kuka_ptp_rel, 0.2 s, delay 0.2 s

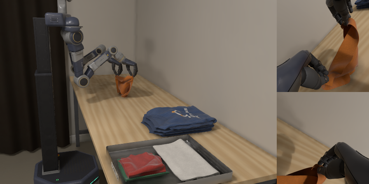R joints -27 14 14 113 -20 -80 17, 510 -153 199, 20 -3 -98, 96 -17 21, 0, tips 14 37 126, 21 53 126, 3 51 127, -13 47 121, -28 49 109. L joints 32 17 -68 116 0 -81 24, 439 28 170, 11 -4 -99, -95 29 -12, 0, tips 15 -35 125, 21 -49 125, 4 -50 126, -13 -47 122, -28 -49 109. Torso joints 680. Base. Camera -30 -1882 577, 31 91 -27, 95 -31 2

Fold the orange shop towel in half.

R: PTP_REL {A1 -0.19, A2 0.03, A3 -0.14, A4 0.06, A5 -0.28, A6 -0.14, A7 0.20}
R: GRIP(0.0)
L: PTP_REL {A1 0.49, A2 -0.35, A3 -0.09, A4 0.23, A5 0.01, A6 0.10, A7 -0.42}
